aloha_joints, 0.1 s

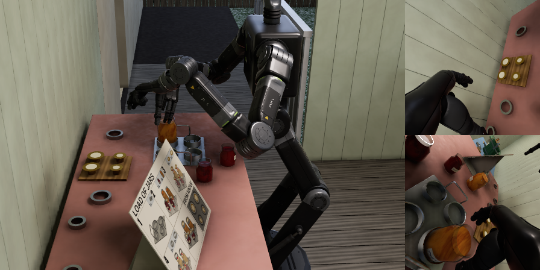R joints 27 32 -38 117 61 -72 -46, 387 -59 133, 30 8 -95, -2 100 8, 85, tips 15 -3 124, 24 98 125, 6 97 125, -10 41 63, -22 40 56. L joints 27 55 6 114 73 -84 -25, 453 359 330, 33 9 -94, -70 69 -18, 96, tips 15 12 123, 23 -106 124, 6 -106 125, -10 -40 66, -21 -39 60. Torso joints 392. Base. Camera 354 1930 1026, -5 -90 -44, -100 5 1
[0.466, 0.960, 0.111, 1.996, 1.270, -1.465, -0.435, 1.00, 0.015, 0.012, 0.123, 0.023, -0.106, 0.124, 0.006, -0.106, 0.125, -0.010, -0.040, 0.066, -0.021, -0.039, 0.060, 0.466, 0.564, -0.656, 2.041, 1.063, -1.249, -0.801, 0.89, 0.015, -0.003, 0.124, 0.024, 0.098, 0.125, 0.006, 0.097, 0.125, -0.010, 0.041, 0.063, -0.022, 0.040, 0.056, 0.392, 0.000, 0.000, 0.000]

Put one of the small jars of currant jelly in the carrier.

[0.465, 0.960, 0.112, 1.996, 1.270, -1.464, -0.435, 1.00, 0.015, 0.012, 0.123, 0.023, -0.106, 0.124, 0.005, -0.106, 0.125, -0.010, -0.040, 0.067, -0.021, -0.039, 0.060, 0.500, 0.517, -0.650, 2.079, 1.056, -1.310, -0.739, 0.86, 0.016, -0.002, 0.124, 0.024, 0.095, 0.125, 0.006, 0.096, 0.125, -0.010, 0.041, 0.065, -0.022, 0.041, 0.057, 0.392, 0.000, 0.000, 0.000]
